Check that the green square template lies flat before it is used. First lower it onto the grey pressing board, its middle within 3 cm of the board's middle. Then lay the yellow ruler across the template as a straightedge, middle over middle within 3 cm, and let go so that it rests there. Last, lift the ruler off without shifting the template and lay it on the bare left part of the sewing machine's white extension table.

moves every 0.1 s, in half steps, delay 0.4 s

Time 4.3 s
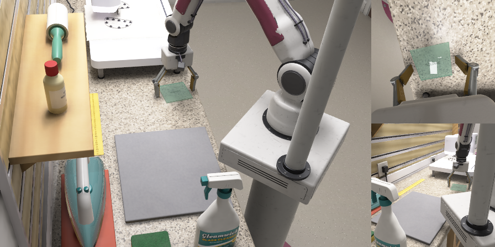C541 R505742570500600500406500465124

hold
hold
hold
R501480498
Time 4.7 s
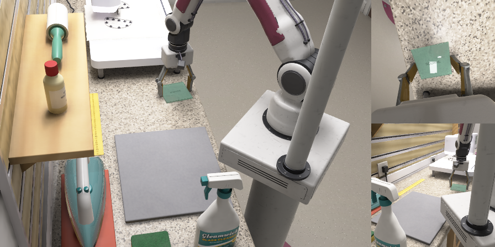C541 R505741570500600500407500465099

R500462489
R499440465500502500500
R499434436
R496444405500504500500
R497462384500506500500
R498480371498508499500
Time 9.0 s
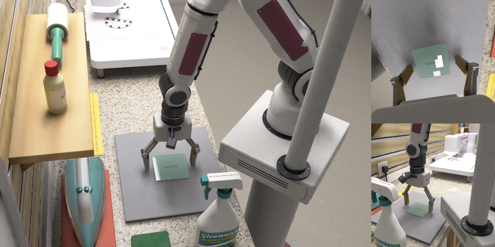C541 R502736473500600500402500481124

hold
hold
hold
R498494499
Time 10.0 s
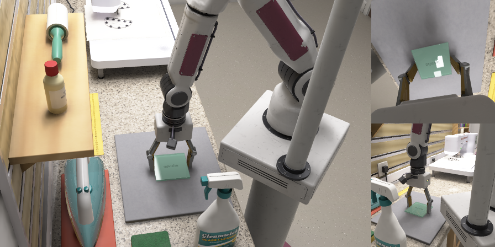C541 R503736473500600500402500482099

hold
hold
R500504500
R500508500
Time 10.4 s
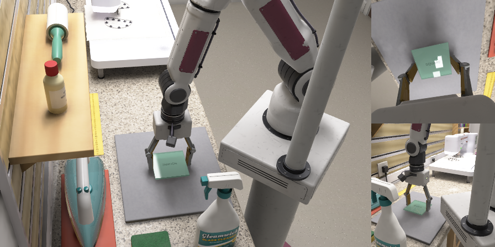C541 R502734473500600500402500480099

R500514500
R500514500
R500514500
R500514500
R500516500
R500516500
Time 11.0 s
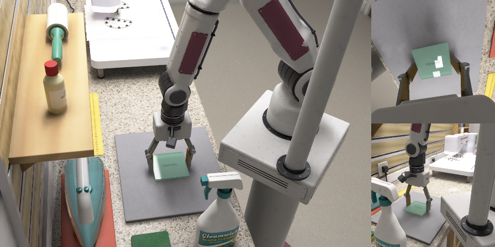C541 R502735473500600500402500480099

R500500500
hold
hold
hold
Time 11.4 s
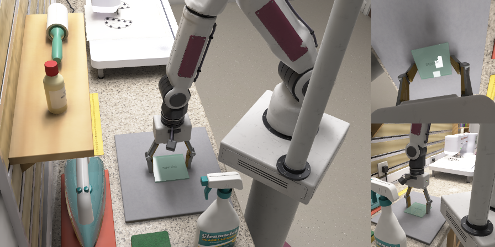C541 R502737473500600500402500480099

hold
hold
R500500500500500500517
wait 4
R496488505
R491470511500500500460
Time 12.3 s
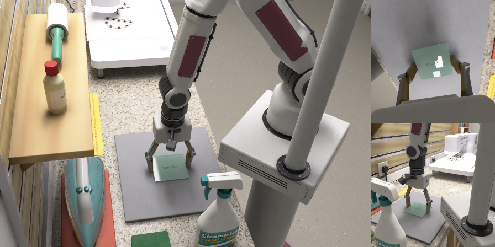C541 R502737473500600500402500480106

R473458534500500500460
R453456560500500500460
R434468585
R421482599501500498460
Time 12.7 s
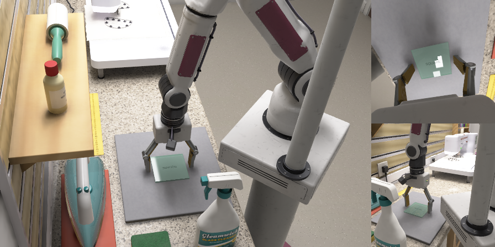C541 R502736473500600500402500480116

R409492603
R402498600
R395500595
R391500589
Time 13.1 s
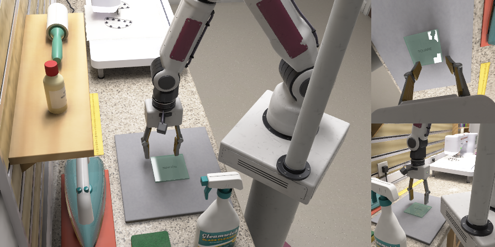C541 R494730483500600499402500480076

R387500583
R384500579
R381502576
R380504573
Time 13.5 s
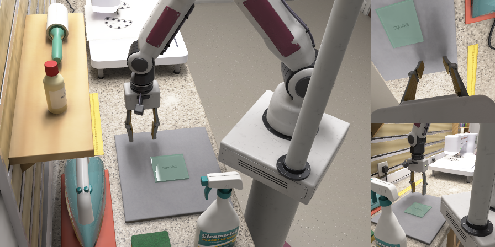C541 R478729499501600499402501480058

R384512570
R390522566
R411534552
R440542535
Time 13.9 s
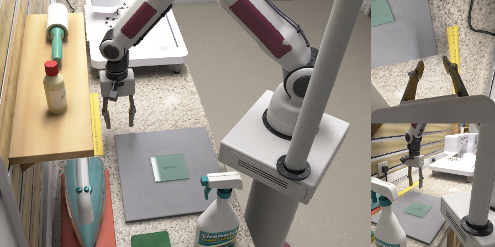C541 R459729512501600500402501480058

R469536517
R486524507
hold
hold
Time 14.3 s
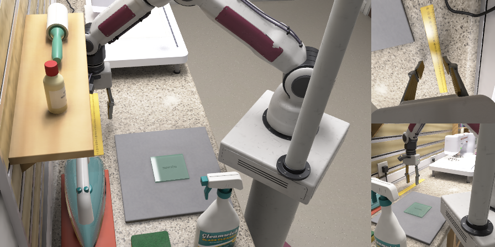C541 R442733522502600500402502480058

R500500500
hold
hold
R502504501
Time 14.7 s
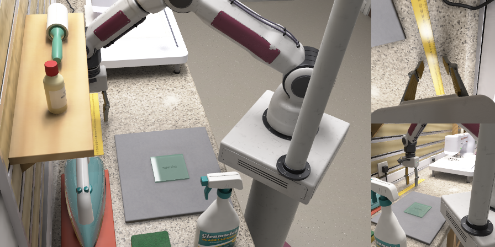C541 R439737524501600500402501480058

R504508502
R504512502
R502514501499500502500
R500514500
R500516500
R500514500
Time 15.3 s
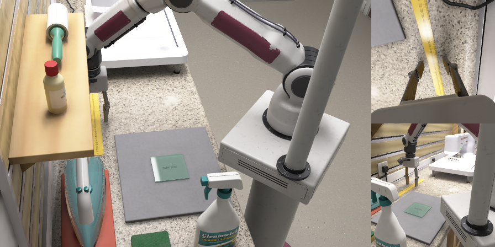C541 R440737524501600500402501480058

R500500500
hold
hold
hold
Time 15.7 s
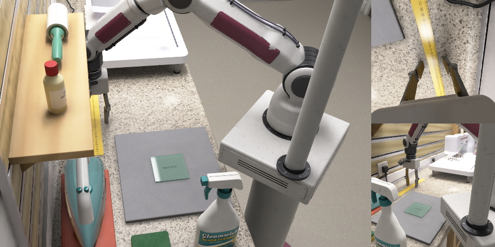C541 R440739524500600500402500480058

hold
hold
R500500500500500500465
hold
R500502500
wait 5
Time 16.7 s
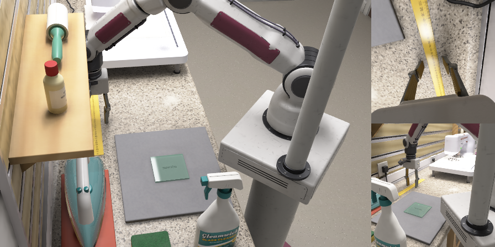C541 R440739524500600500402500480058

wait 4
R506484496
R513464490
R533446473
R557442452
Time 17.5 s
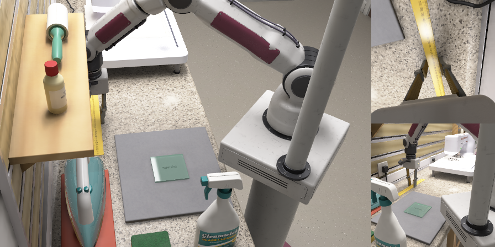C541 R440739524500600500402500480033

R583454433
R596470421
R605486416
R606494412
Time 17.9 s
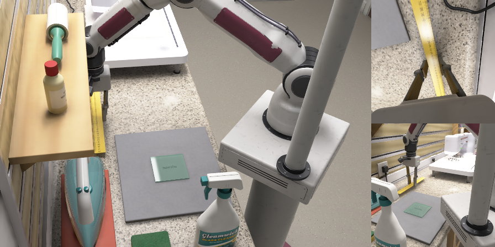C541 R443734522499600500402499480033

R608498413
R608500413
R608500413
R608500413
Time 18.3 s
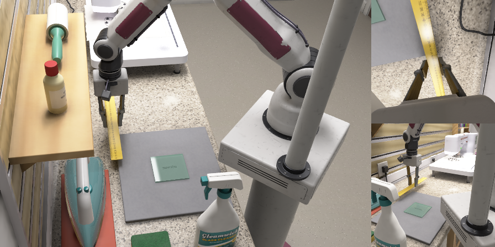C541 R458729509499600500402499480033

R606500412
R606502414
R603504415
R598510422
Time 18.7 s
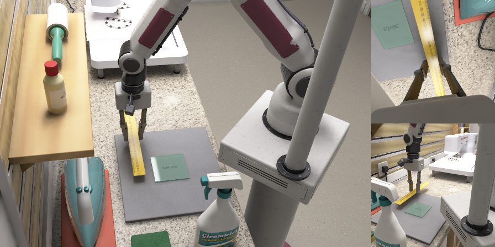C541 R476729494499600500402499480033

R578516437
R555520456
R530516476
R514510488
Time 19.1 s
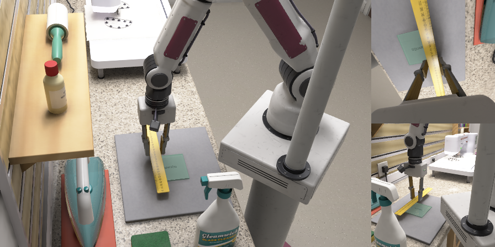C541 R493729480499600500402499480033

hold
hold
hold
R500504500
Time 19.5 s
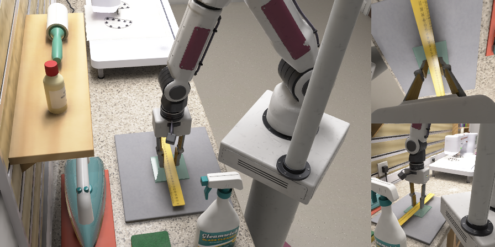C541 R502732473500600500402500480033

R500508500
R500510500
R500510500500500500525
hold
hold
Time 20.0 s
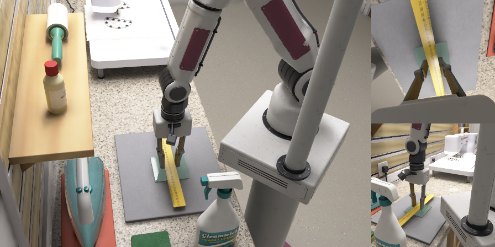C541 R502732473500600500402500480033

hold
hold
hold
hold
